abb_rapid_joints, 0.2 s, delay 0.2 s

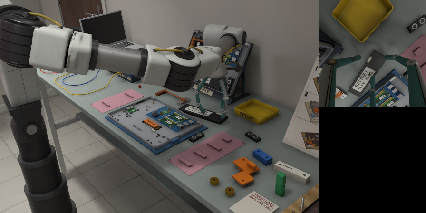R joints 69 25 -69 58 -113 90 9, 657 -133 34, -1 0 -100, -94 -35 1, 83, tips 0 -48 200, 41 24 200, -41 24 200. Torso joints 428. Base. Camera -90 -1066 680, 42 78 -46, 86 -51 -8
MoveAbsJ [68.9,24.6,-68.6,57.6,-113.2,89.7,8.8], vmax, fine, tool0;
g_MoveTo 82.6;
Set_thumb [0.0,-47.7,199.7];
Set_index [41.3,24.2,199.8];
Set_middle [-41.1,23.9,199.7];
Set_torso [427.8];
Set_base [0.0,0.0,0.0];

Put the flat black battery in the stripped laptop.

MoveAbsJ [70.5,23.9,-72.0,57.5,-110.5,88.4,-30.9], vmax, fine, tool0;
g_MoveTo 87.2;
Set_thumb [0.0,-49.9,199.7];
Set_index [43.4,25.1,199.8];
Set_middle [-43.3,25.1,199.8];
Set_base [-0.1,0.0,0.0];
